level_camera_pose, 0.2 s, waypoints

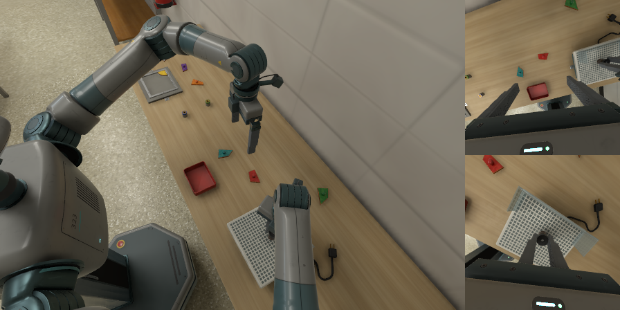R 140 758 213, 0 100 0, 79 0 -61, 28. L 40 593 483, 0 100 0, 35 0 -94, 128. Base. Camera 902, 1 83 56, 100 -1 0
R535690303500600500579500439028 L510648371500600500535500406128 B500500500

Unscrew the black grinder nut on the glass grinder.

R535690303500600500579500439043
